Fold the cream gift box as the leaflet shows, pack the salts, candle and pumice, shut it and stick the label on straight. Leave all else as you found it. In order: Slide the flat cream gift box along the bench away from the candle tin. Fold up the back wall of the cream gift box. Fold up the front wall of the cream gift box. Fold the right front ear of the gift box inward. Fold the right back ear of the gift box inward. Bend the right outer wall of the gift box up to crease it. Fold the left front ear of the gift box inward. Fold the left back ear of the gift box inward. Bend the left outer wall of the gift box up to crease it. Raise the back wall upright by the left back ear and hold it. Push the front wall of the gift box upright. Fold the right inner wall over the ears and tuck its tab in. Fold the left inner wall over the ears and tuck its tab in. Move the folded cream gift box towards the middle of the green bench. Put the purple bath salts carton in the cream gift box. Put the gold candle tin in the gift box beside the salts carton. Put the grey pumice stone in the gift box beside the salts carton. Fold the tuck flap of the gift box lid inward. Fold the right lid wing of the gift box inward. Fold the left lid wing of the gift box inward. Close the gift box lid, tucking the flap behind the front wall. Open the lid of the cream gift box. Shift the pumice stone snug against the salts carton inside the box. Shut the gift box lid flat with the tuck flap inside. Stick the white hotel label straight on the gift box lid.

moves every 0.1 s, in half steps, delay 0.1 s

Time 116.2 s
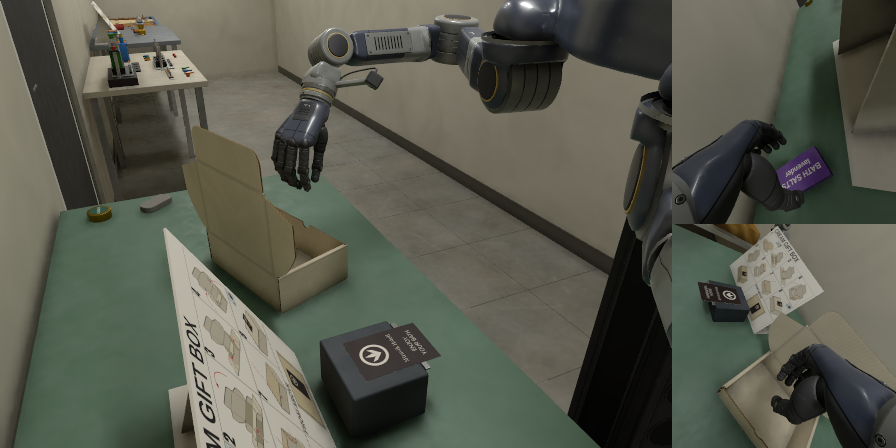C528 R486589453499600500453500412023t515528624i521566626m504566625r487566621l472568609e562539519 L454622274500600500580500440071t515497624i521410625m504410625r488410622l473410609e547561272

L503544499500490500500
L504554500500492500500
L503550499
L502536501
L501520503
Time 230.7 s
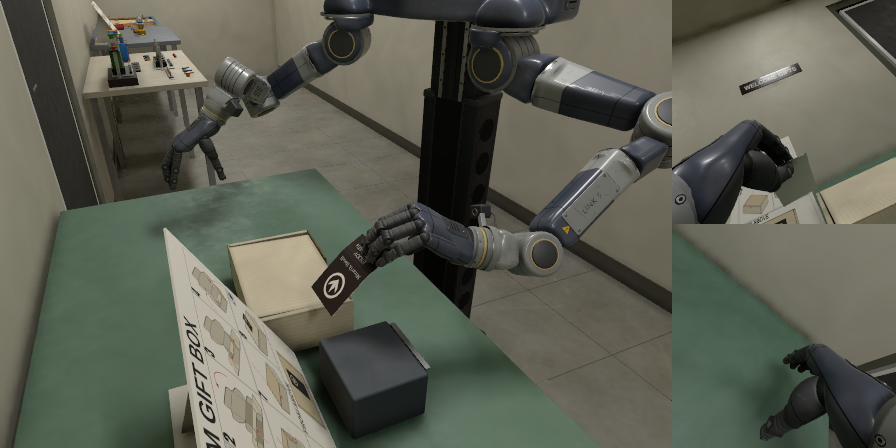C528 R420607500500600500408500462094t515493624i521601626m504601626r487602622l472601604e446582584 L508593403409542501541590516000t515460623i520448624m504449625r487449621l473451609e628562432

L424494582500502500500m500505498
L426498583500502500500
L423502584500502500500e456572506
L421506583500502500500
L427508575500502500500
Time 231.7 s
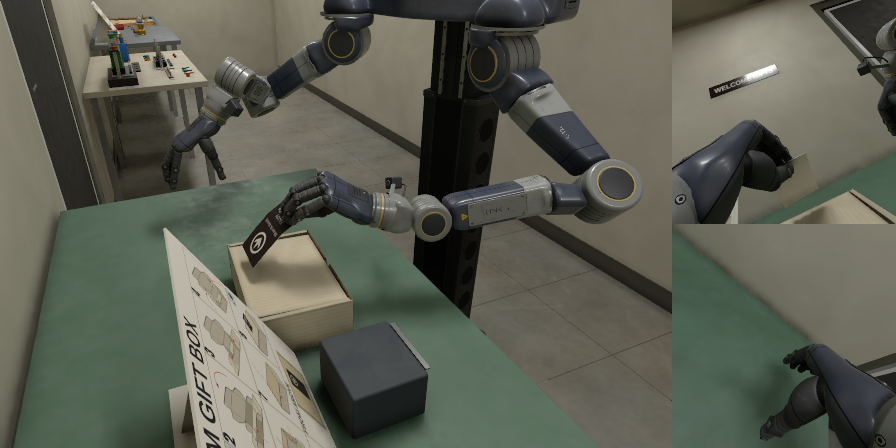C528 R420607500500600500408500462094t515493624i521601626m504601626r487602622l472601604e446582584 L478594433409542504542589515000t515460624i520448624m504450626r487449621l473451609e612590437

hold
hold
L503500499
hold
Lt500490496
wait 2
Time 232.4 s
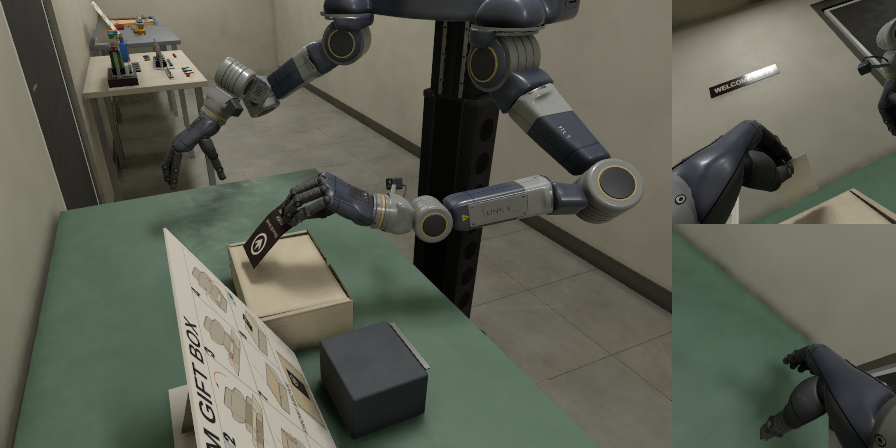C528 R420607500500600500408500462094t515493624i521601626m504601626r487602622l472601604e446582584 L478594433409542504542589515000t515460624i520448624m504450626r487449621l473451609e612590437

R530498458503476499500t500504500i500496500m500496500r500496500l500496502 L501512503494506499500
R555498415506450496500t500509500i500492500m500492500r500491500l501493503e472482446 L503526503490512498500
R565498398506442496500t500511500i500490500m500489500r500489500l501490504e469474433 L505532502493510497500
R566498400506442496500t500510500i500491500m500489500r500489500l500491503e473476429 L510532502495506498500
R567498403506440496500t500511500i500491500m500488500r500489500l500490502e478476422 L512528508
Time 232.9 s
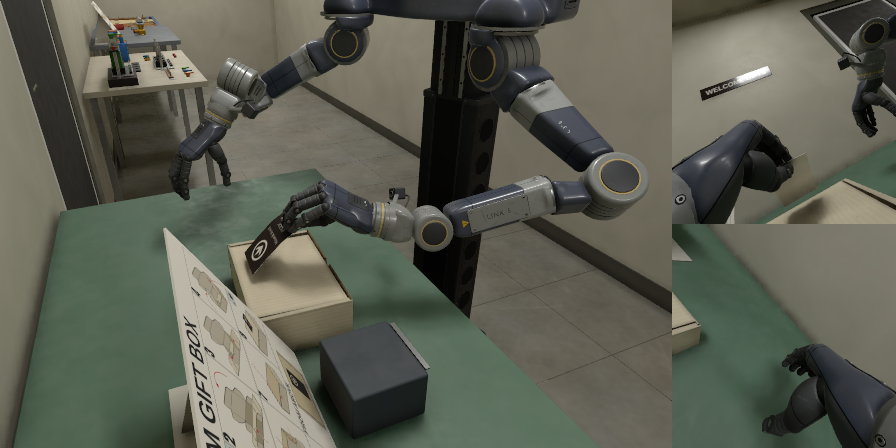C528 R430607485502600504423504437077t515501625i521593626m504593626r487593622l473594607e441579575 L479599433410544507544589508000t515460623i520448624m504450626r487449621l473451609e611585432

R567496403506440496500t500509500i500491500m500495500r500495500e483476416 L516526507
R566496402506442496500t500503500i500498500m500495500r500495500l500496500e490476410 L516528507
R566498402506442496500t500503500i500497500e496474406 L515530505
R566498402506442496500t500503499i500499499m500498499e504474403 L513528506
R566498402506442496500t501516498i500491499m500495499e514476399 L513526506
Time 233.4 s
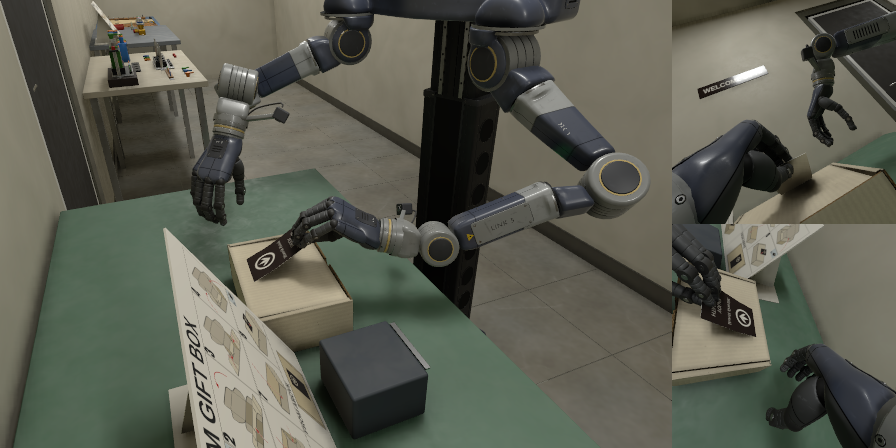C528 R448607458501599512469512406056t515511625i521583626m504582626r487582622l473583609e438572551 L483607435411544507545589506000t515460623i520448624m504450626r487449621l473451609e613586434

R566498402504442495500t500502500i500499500m500499500e525474395 L507516503
R562498410504446495500t500496500 Lt500491497i500508497
R540498445502466496500 L501500503
R514498484m500501500
hold
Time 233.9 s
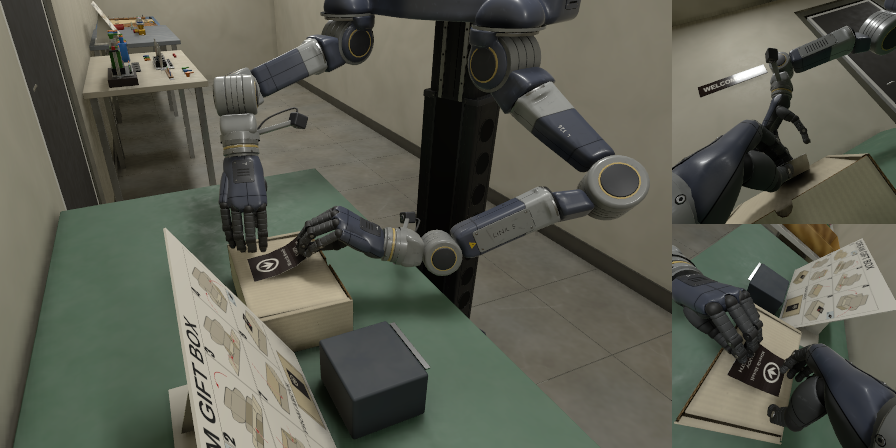C528 R464606435497598518517518403052t515514624i521580626m504580625r487581622l472583609e444566526 L484611435411544507545589506000t515460624i520449624m504450626r487449621l473451609e613587435

hold
hold
hold
L499498502
L497498503500498500500
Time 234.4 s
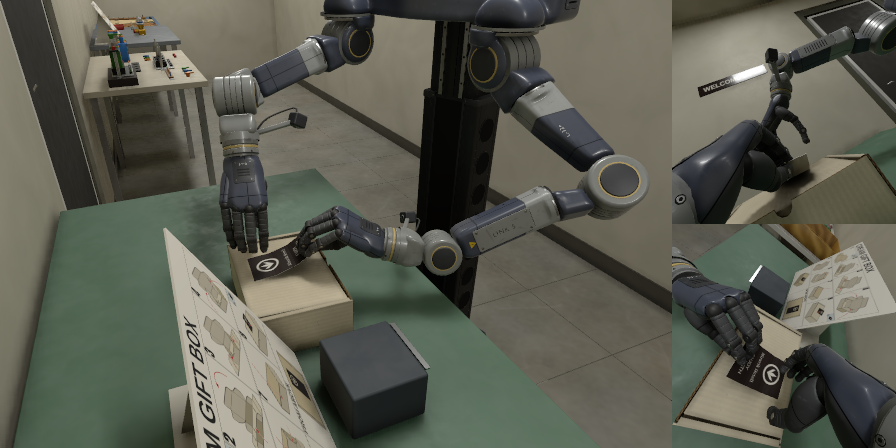C528 R464606435498599517516517403053t515513624i521580626m504580625r487581622l472583609e444566526 L484611435411544507545589506000t515460624i520449624m504450626r487449621l473451609e613587435

L496498505500496500500
L498498505500494500500
hold
hold
hold
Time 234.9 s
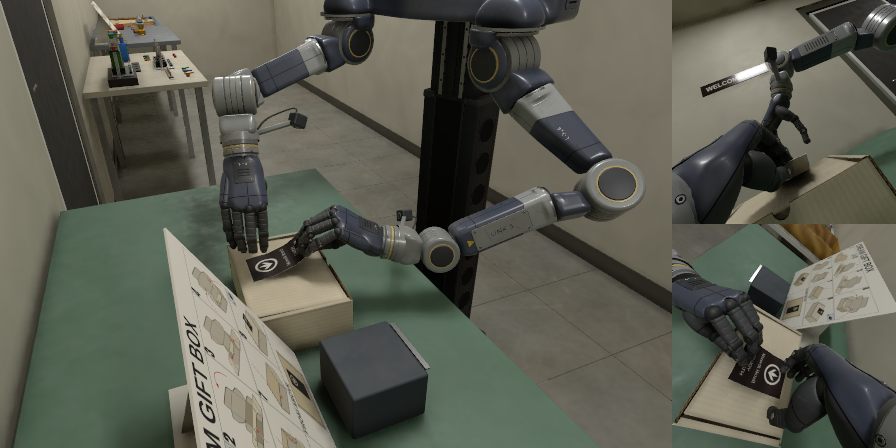C528 R464606435498599517516517403053t515513624i521580626m504580625r487581622l472583609e444566526 L483611435410544505545589508000t515460624i520449624m504450626r487449621l473451609e613589437

R501514503
R503528503
R505532504
R505530504499500502500
R505528504
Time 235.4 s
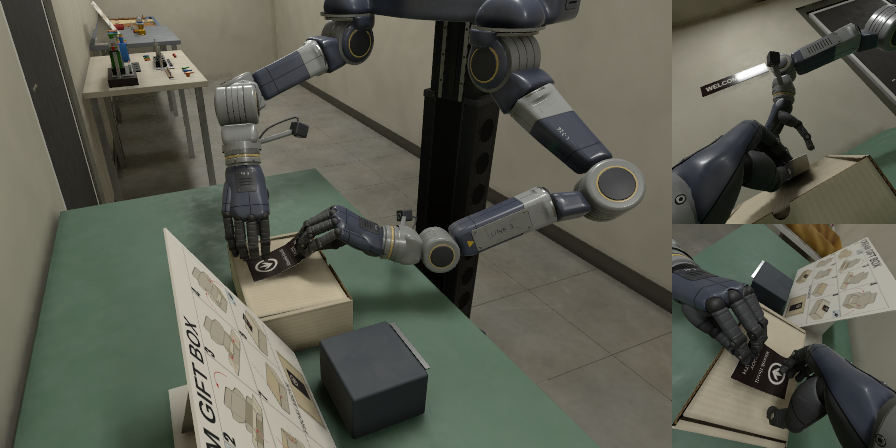C528 R464611435498599517516517403053t515513624i521580626m504580625r487581622l472583609e445569527 L483611435411544505545589508000t515460624i520449624m504450626r487449621l473451609e613589437

R503522503
R501516503
R500518504i500501500
hold
hold
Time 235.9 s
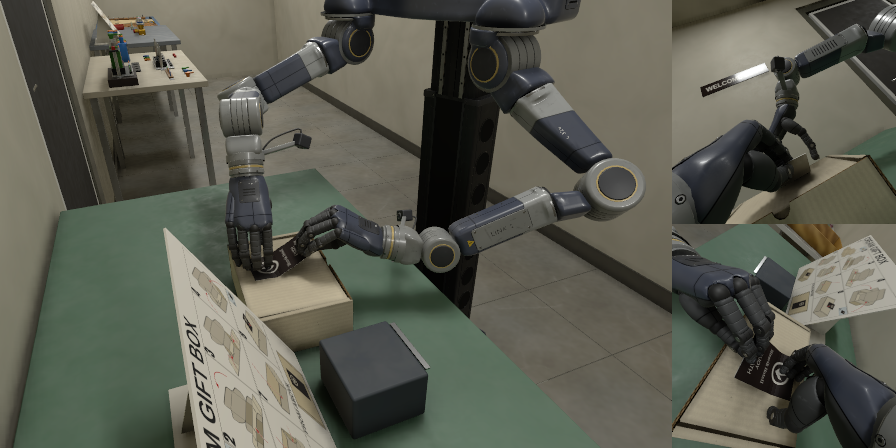C528 R465615435497599515516515402051t515513624i521578625m504579625r487581622l472583609e445572528 L483611435411544504545589508000t515460624i520449624m504450625r487449621l473451609e613589437

Ri500503500 Lt499493498i500506498m501503499
Ri500504500m500503501 Lt500498499i500502499m500501499
Lt500501500i500499500m500499500r500499500l500499500
Ri500505501m500504501 L498500504t500502500i500498500m500498500r500497500l500498500
Lt500503500i500496500m500496500r500496500l500496500
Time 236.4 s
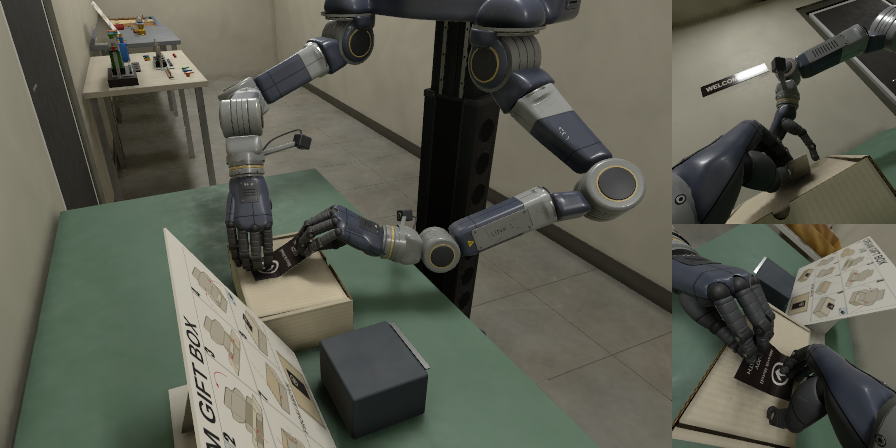C528 R465615435497599515516515402051t515513624i521578625m504579624r487581622l472583609e445572528 L483611435410544505545589508000t515461624i521448624m504450625r487449621l473451609e613589437

Ri500505501 Lt500504500i500495500m500495500r500495500l500495500
Ri500506501m500504502 Lt501507500i500493501m500490500r500492500l499490500
Rm500505502 Lt501508500m500492500r500493501l500492500
Lt502507501i500496501l500493500
Ri500506501 Ll500495500
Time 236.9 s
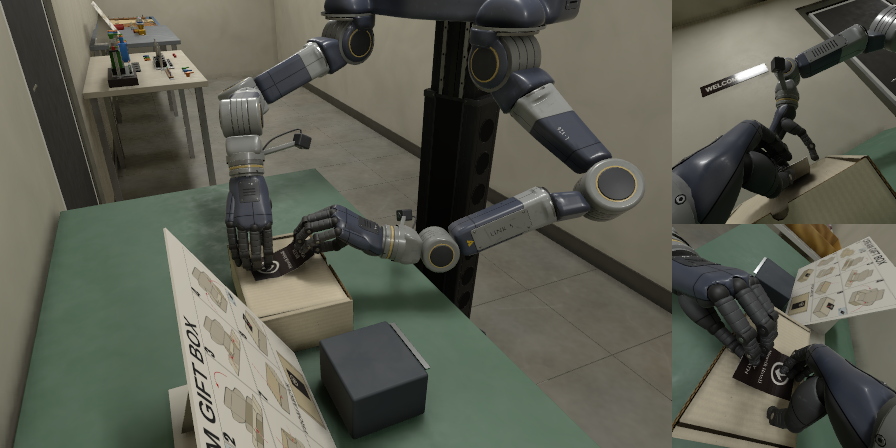C528 R465615435497599514516515402051t515513624i521579625m504579625r487581622l472583609e445572528 L483611436410544505545589508015t514470624i521440625m504439625r487439621l473440609e613589437

Ri500507501
hold
R498516504m500505501
Lt502499500
Ri500508500m500506501 Lt502498500
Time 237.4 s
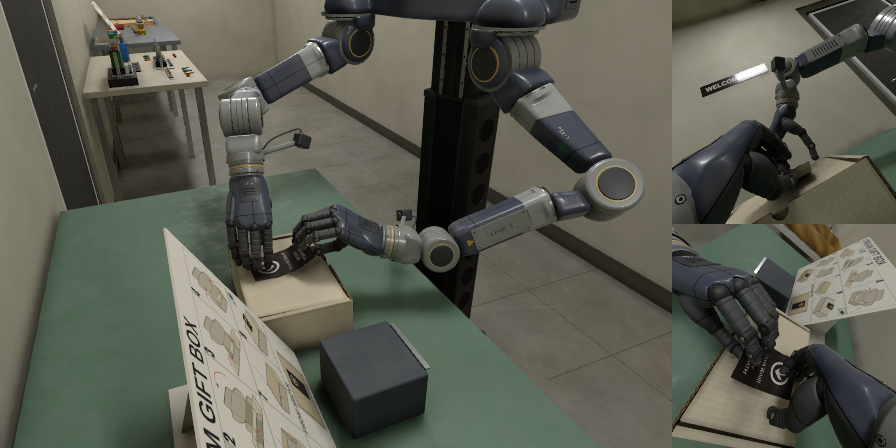C528 R465615435497599514516515402051t515513624i521579626m504580625r487581622l472583609e445572528 L483611436410544505545589508020t515473625i521439626m504438625r487438622l472436609e613589437

L505500504
L508500506t502498500
Ri499509500 L511498505t501497500
L512500503t499497500
Rm500506502 L511500505
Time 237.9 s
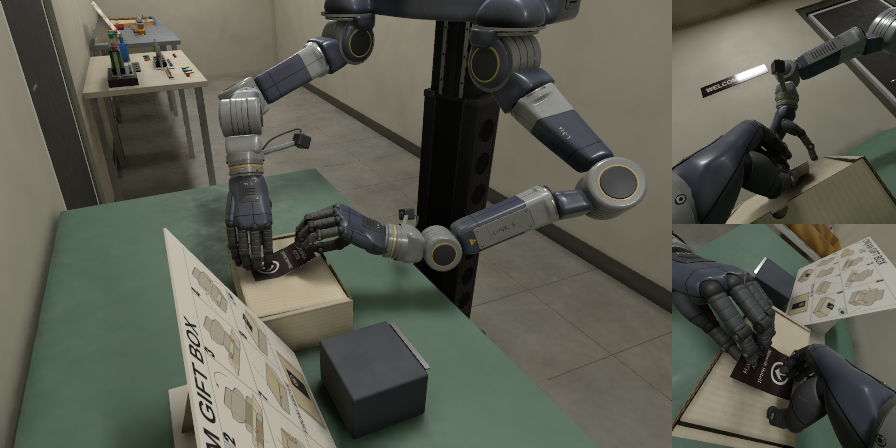C528 R465615435497599514516515402052t515513624i521579625m504580625r487581622l472583609e445572528 L485611437410544505545589508017t516471625i521439626m504438625r487438622l472436609e615589438

L509500504
Ri500509500 L505500502
hold
hold
hold
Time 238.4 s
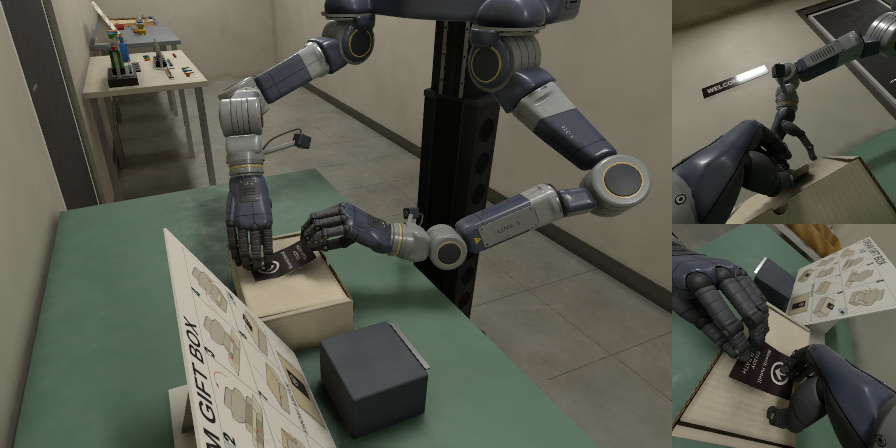C528 R465615435497599514517515402052t515513624i521580625m504580625r487581622l472583609e445572528 L487611438410544505545589508015t515469625i521439626m504438625r487438622l472436609e616588438

hold
Rm500507502
hold
L498500499
hold
hold
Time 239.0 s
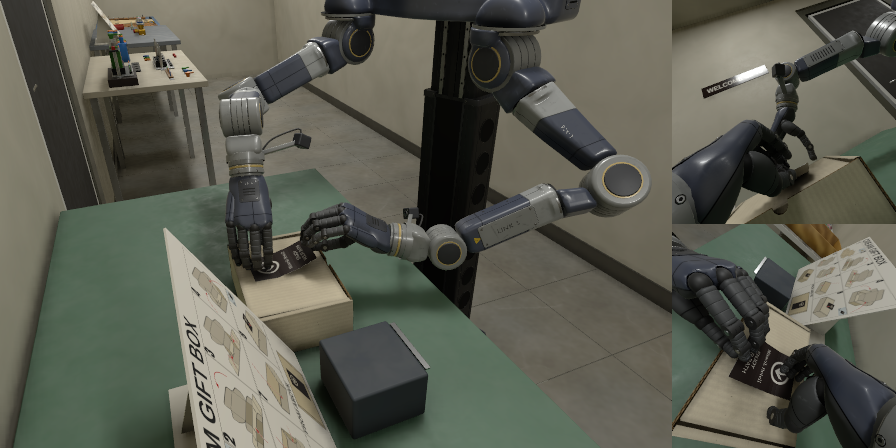C528 R465615435497599514516515402052t515513624i521580625m504580625r487581622l472583609e445572528 L487611437410544505545589508015t515469625i521439626m504438625r487438622l472436609e616588438

hold
R506502505 L530496511t500502500i500497500m500498500r500497500l500497500
R514490508e496484494 L561490521t500503500i500496500m500497500r500496500l500496500
R527486512504500500500 L572476519t500510500i500490500m500490500r500490500l500490500
R537490515i500495500m500502500 L572464515t500503500i500497500m500497500r500497500l500497500
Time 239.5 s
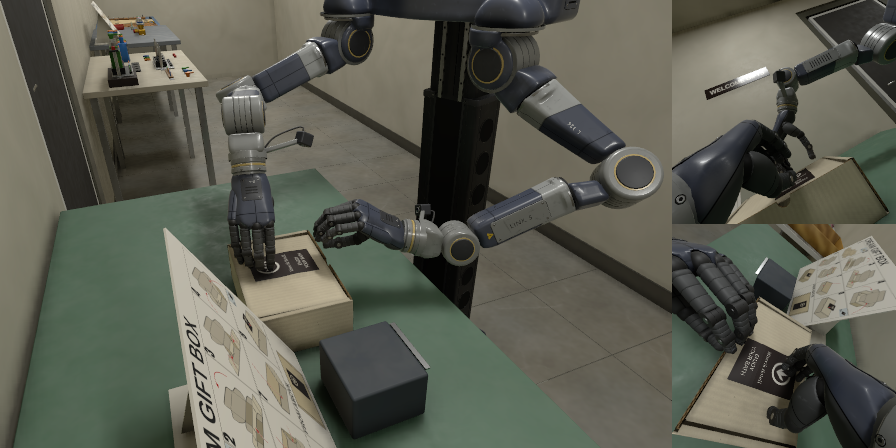C528 R467614436497599516516516403059t515513624i521588625m504586627r487581622l472583609e445570528 L495610440411545504545589508020t515471625i521435626m504436625r487435622l472433609e622585441

R535504516i500493500m500496499 L568456511t500509500i500492500m500491500r500492500l500492500
R526516511i500494500m500494498 L564456509t500502500i500498500m500498500r500498500l500498500
R512520508i500497500m500495499 L565458507t500510500i500490500m500490500r500490500l500490500
R505518504 L558460506t500516500i500484500m500485500r500486500l500485500
R502518505 L535476505t500518500i500483500m500483500r500485500l501485499
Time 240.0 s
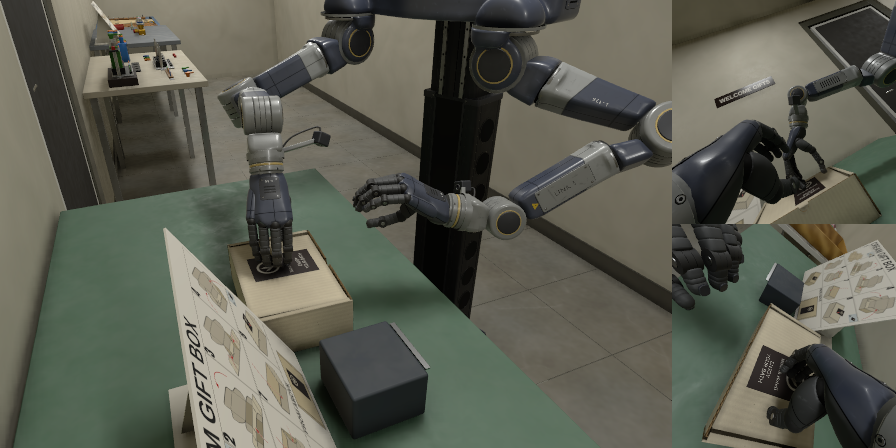C528 R473615438497599516516516403053t515513624i521580625m504580625r487581622l472583609e445572528 L513598442411545504545589508043t515482625i521424626m504424626r487424622l472421609e638568447

R501514507 L512492503r500488500l501492499
R503500508
R510488511 L497500501l500499500
R523484512 Ll500498499
R533488515
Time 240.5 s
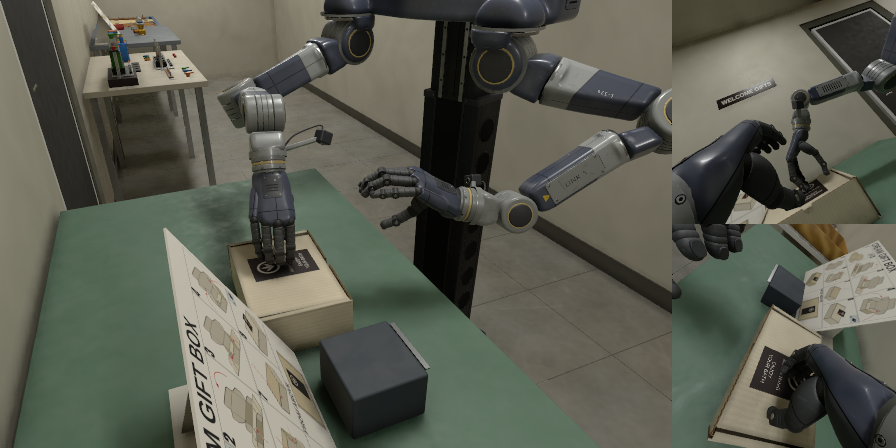C528 R475614439497599517516517403053t515513624i521580625m504580625r487581622l472583609e445572528 L516597442411544505545589508072t515497625i521410626m504410626r487409622l473408608e641563449

R533504515
R526516510
R515520507e502504501 Ll499497499
R505518504
R500516504
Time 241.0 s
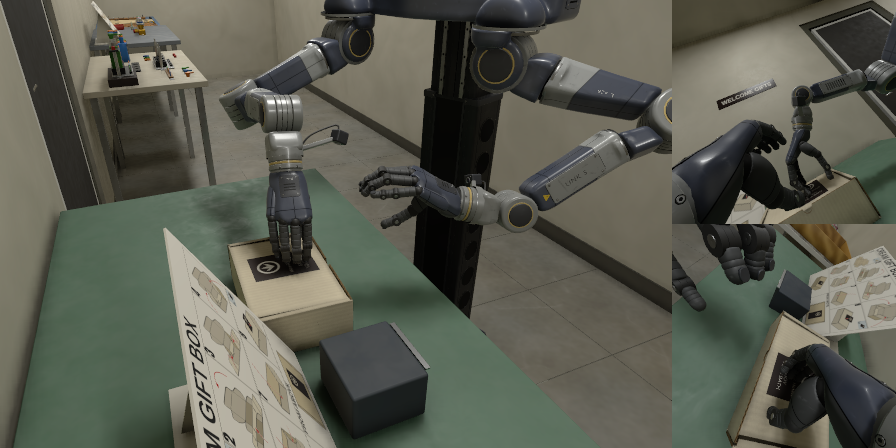C528 R481616441497599516516516403051t515513624i521579625m504579625r487581622l472583609e446573528 L516596442410544505545589508073t515498625i521410626m504410626r487409622l473410609e641563449

R501510507t500498500i500503500m500504500r500501500l500502500
R500480515i501504501m500505501
R499446526t500497501i501506501m500507501r500503500l500503500
R499426541t500494500i500507500m500507500r500506500l500505500
R500428559t500496501i500503500m500503500r500504500l500503500
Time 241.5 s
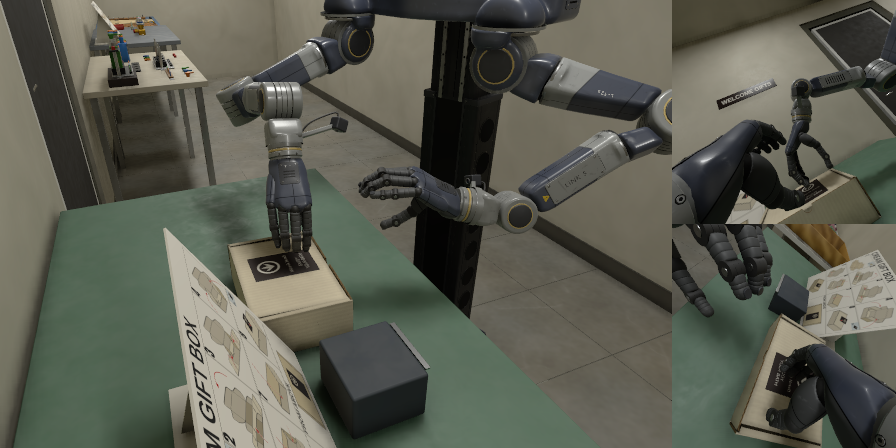C528 R481609444497599517516517403060t515510624i521584626m504585626r487584622l472586609e445571529 L516597442411544505545589508073t515498625i521410626m504410626r487409622l473409609e640563449

R498434567t500491500i500507500m500507500r500509500l500506498e476476533
R498436569t500496500i500503500m500503500r500504500l500503499e475472537
R500438568t500490500i500510500m500510500r500511500l500509496
R500442564
R500464539
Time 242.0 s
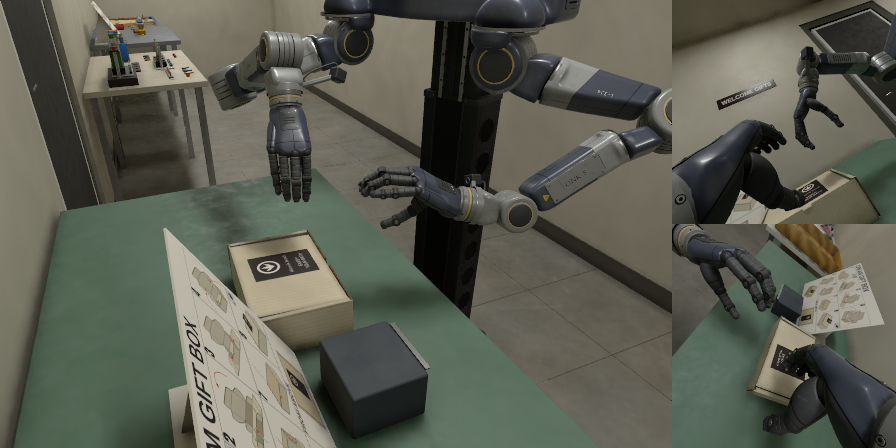C528 R481591462497599516516517403082t515499625i521595626m504595626r487596622l472596607e438565539 L516596442410544505545589508073t515498625i521410626m504410626r487409622l473409609e641563449

Rl500501500
Rl500499501
Rl500500501
R501498503
hold
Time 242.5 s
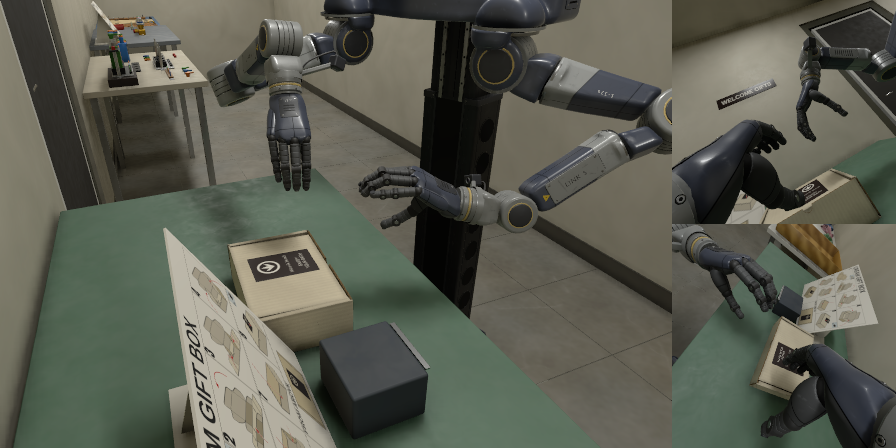C528 R481588465497598517516517403088t515495625i521598626m504598626r487599622l472597606e437563541 L516596442411544505545589508073t515498625i521410626m504410626r487409622l473409609e641563449

Rl500502499 L500498504
R500498504l500502499 L502498505
hold
R501498503 L501498503
hold
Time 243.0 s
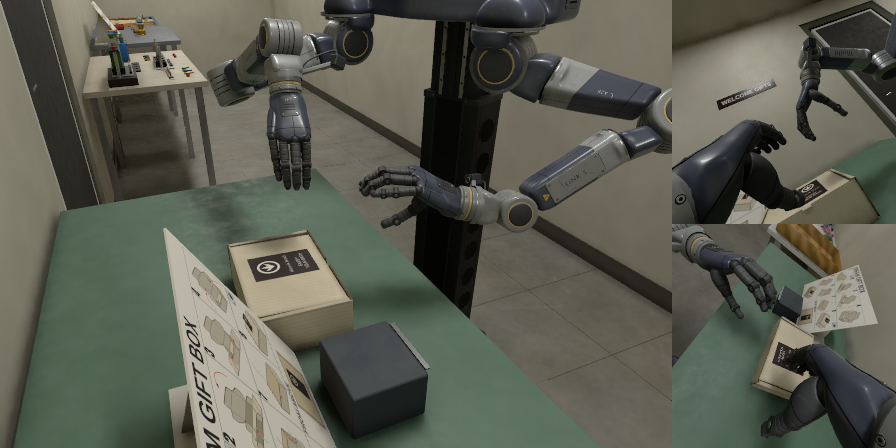C528 R481588465497598517516517403088t515495625i521598626m504598626r487599622l473598606e437563541 L516596442411544505545589508073t515498625i521410626m504410626r487409622l473409609e641563449

hold
hold
hold
hold
hold
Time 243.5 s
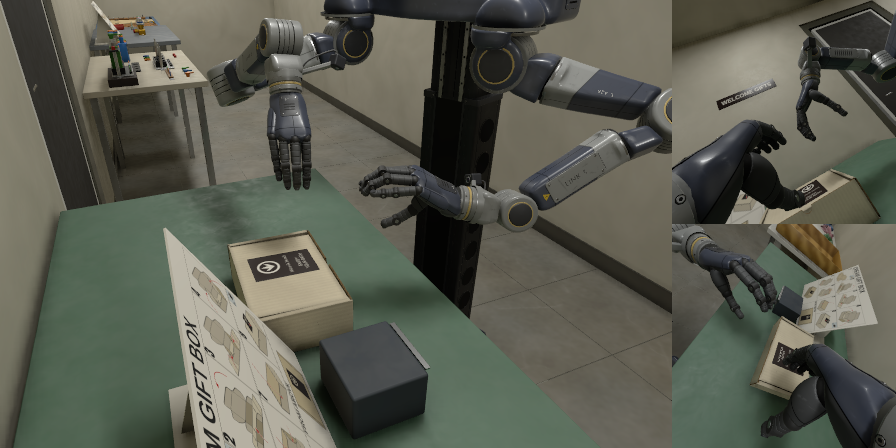C528 R481588465497598517516517403088t515495625i521598626m504598626r487599622l473598606e437563541 L516596442411544505545589508073t515498625i521410626m504410626r487409622l473409609e641563449

hold
